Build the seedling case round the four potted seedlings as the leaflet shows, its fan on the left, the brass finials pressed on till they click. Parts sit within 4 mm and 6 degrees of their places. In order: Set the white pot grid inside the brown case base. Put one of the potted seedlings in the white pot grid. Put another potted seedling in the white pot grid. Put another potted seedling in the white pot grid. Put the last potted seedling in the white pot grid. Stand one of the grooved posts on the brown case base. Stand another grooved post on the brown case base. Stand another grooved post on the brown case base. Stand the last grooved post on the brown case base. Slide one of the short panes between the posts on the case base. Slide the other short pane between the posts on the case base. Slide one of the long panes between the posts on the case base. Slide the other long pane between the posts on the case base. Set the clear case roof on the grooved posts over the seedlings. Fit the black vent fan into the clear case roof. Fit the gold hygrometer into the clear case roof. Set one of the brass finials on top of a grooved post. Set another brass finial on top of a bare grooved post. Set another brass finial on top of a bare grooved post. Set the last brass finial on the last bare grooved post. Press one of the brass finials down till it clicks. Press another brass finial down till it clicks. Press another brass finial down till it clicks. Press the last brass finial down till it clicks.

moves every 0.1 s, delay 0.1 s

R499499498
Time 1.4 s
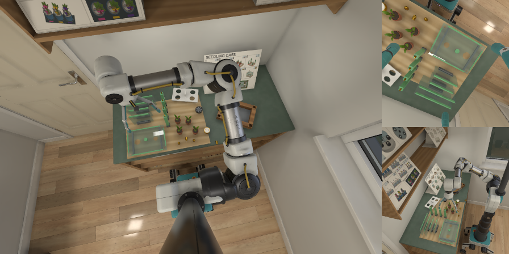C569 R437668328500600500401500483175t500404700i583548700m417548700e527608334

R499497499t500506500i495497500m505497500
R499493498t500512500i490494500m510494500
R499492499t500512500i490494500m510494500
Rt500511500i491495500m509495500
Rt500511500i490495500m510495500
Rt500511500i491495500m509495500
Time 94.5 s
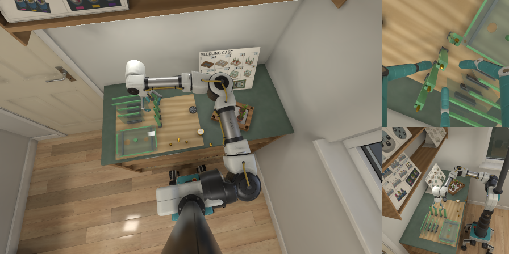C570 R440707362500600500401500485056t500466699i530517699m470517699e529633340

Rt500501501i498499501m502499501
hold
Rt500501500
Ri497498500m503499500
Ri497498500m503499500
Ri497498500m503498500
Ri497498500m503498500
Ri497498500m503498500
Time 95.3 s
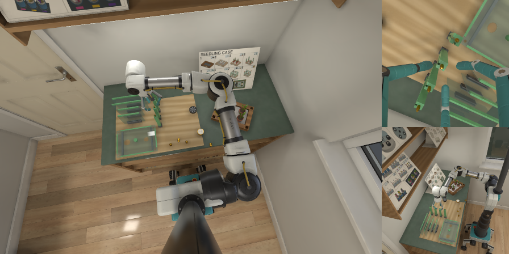C570 R440707362500600500401500485048t500467699i525515700m475515700e529633340

Ri497498500m503498500
Ri497498500m503498500
Ri497498500m503498500
Ri497498500m503498500
Ri496498499m503498499
Ri496498499m503498499
Rm503499499
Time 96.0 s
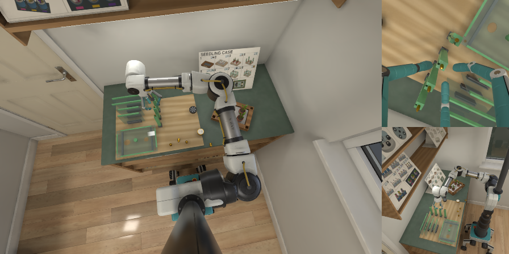C570 R440707362500600500401500485039t500467699i519511700m481511700e529633340

Ri498499500m502499500
Rm502499500
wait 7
R499510498500499500500
R499520498
R499532498500498500500
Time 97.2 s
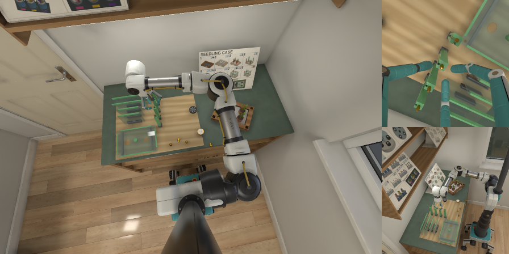C569 R440708362500600500401500484033t500467699i515509699m484509699e529635341

R499538499e500519503
R499541498
R499541498
R499535498
R499527499
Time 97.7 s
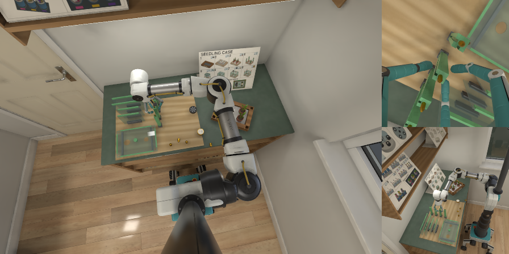C570 R439722361500600500401500483033t500467699i515509699m484509699e529641341

R500517499
hold
hold
hold
hold
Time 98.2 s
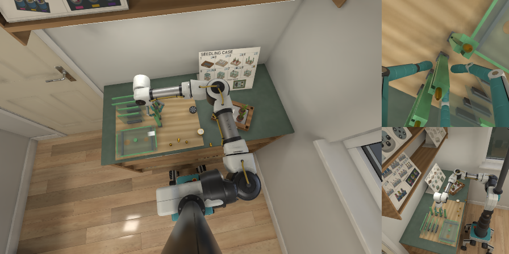C570 R440729361500600500401500483033t500467699i515509699m484509699e529645342

Rt500510501i492495501m507496501
Rt500512499i485491494m515492494
Rt500518495i485491494m515492494
Rt500518495i485491493m515491493
Rt500517495i486490493m513490493
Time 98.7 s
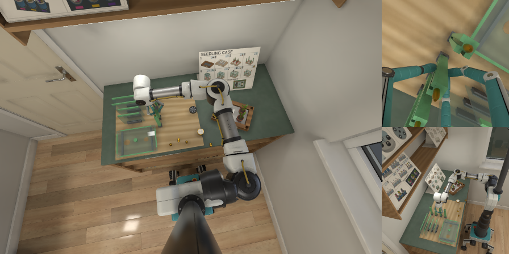C570 R440729361500600500401500483012t500477698i505505697m495505696e529645342

Rt500517495i487489493
Rt500517494
Rm512488493
Rt500517495
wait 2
R499491499
R499482499
R499472499
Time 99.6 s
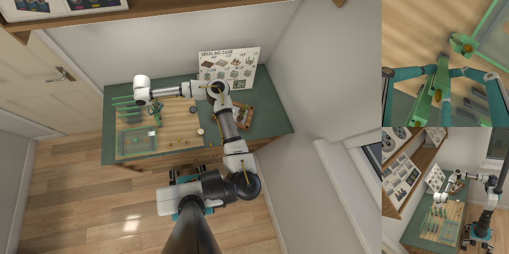C570 R440729361500600500401500483011t500478698i504505697m496505696e529645342

R500465499
R502457499500501500500e502475497
R505453500500502500500
R513461503500505500500
R521475505500508500500
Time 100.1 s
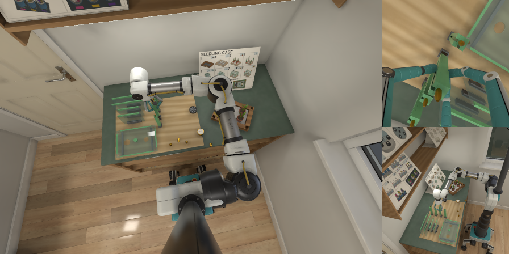C570 R441713362500600500401500484011t500478698i504505697m496505696e531635341

R533488510500513500500
R543495513500519500500
R552497516499526500500e548495502
R558498517499531500500
R560498518499534500500
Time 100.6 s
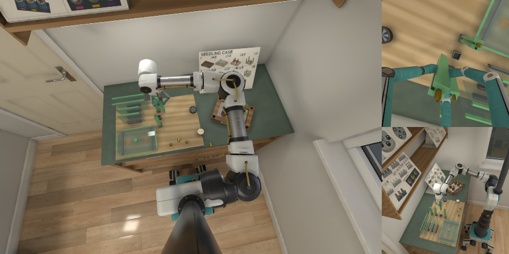C570 R454709366500600500400500504011t500478698i504505697m496505696e543634342

R561499518499535499500
R561499518499535499500e550499494
R561499518499535499500e550497491
R561499518499536499500e549497489
R561498518499536499500e547499488
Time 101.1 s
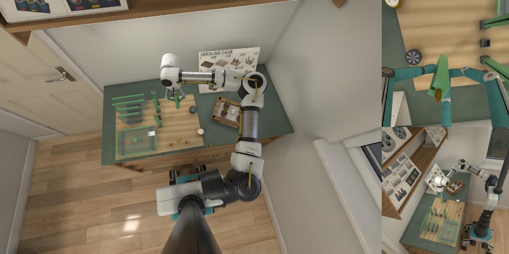C570 R478709374499600499413500549011t500478698i504505697m496505696e563632340

R562499519499535499500e547501486
R562499519500535499500e543501486
R562499518500535499500e543502484
R561498518500535499500e539502484
R561498518499535499500e537502483
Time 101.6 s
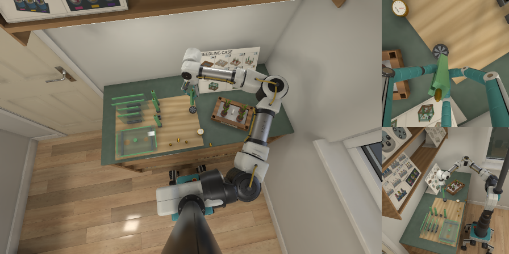C570 R505709383499600498451501587011t500478698i504505697m496505696e585632334

R561498519499536499500
R561498519499536499500
R561498518500535499500
R561499518500534499500e527503484
R559499517500532499500
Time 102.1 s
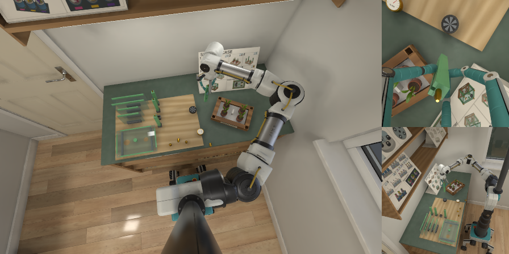C570 R527709390499600497494502600011t500478698i504505697m496505696e595633329

R551498515500527499500
R542501513499520499500
R535510513500514499500
R529520514500510499500
R522528514500507499500
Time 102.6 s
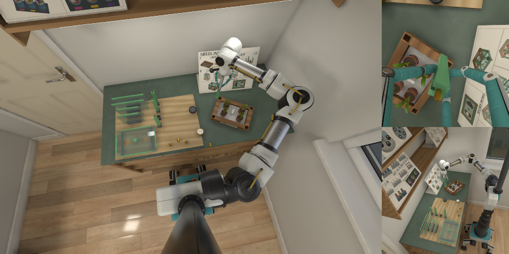C570 R547710397498600497529503596011t500478698i504505697m496505696e602634324

R515529511
R507522507
R502511503501500500500e499505502
Re500501500
hold
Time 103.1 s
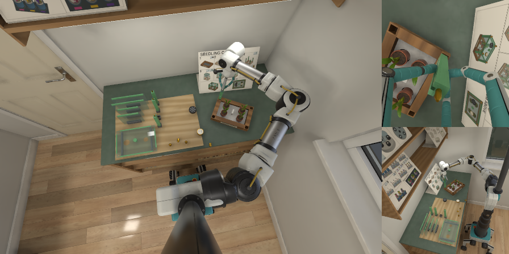C570 R553720401499600497535503594011t500478698i504505697m496505696e602639325

hold
hold
R499500499
R500502499
hold
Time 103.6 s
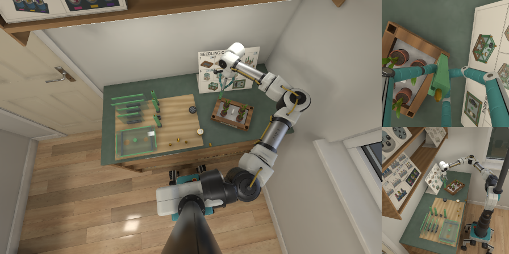C570 R553720402499600498535503594011t500478698i504505697m496505696e602638325

R500501499
R499501499
R499502499
R499504499
R499505499
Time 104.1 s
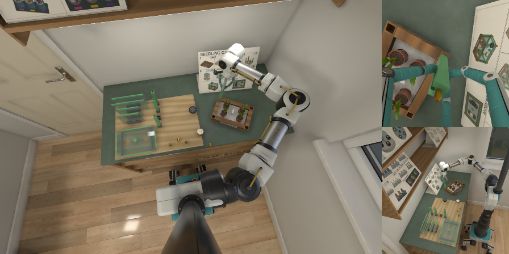C570 R553722402499600497535503594011t500478698i504505697m496505696e602639325

R499505499
R499505499
R499505499
R499506498
R499506498
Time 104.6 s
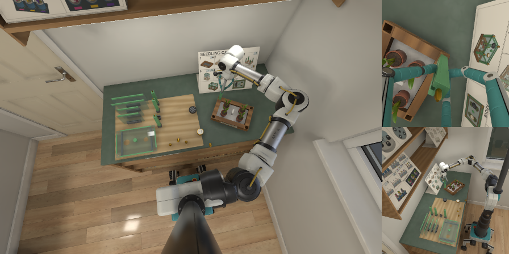C570 R553725402499600498535503594011t500478698i504505697m496505696e602640325

R499506498
R499506499
R499506499
R499505499
R499505498
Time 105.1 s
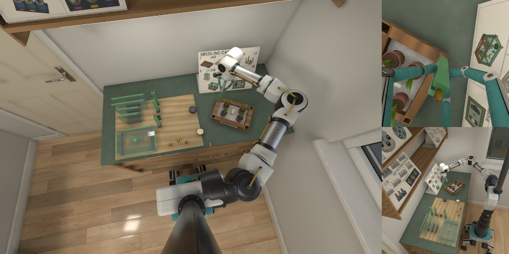C570 R553727402499600498535503594011t500478698i504505697m496505696e602642325

R499505498
R499506498
hold
R499502499
hold
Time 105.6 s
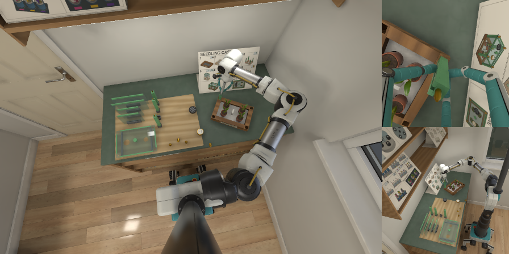C570 R553730402499600498535503594011t500478698i504505697m496505696e602643326

hold
Rt500489500i507504499m493504499
Rt500490500i506504498m494504498
Rt500490499i506504498m494504498
Rt500493500i508504502m493504502
Rt500498501i506501503m496501503
